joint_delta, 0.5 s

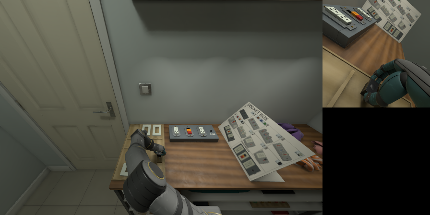R joints -73 51 -49 90 3 73 131, 439 170 38, 14 -3 -99, -17 -99 0, 28, tips 13 18 105, 20 58 106, 5 59 106. Torso joints 537. Base. Camera 28 159 677, 82 0 -57, 0 -100 0

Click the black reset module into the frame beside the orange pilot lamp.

R542464473485469507433483t502515496i500494498m500493497 B500500500
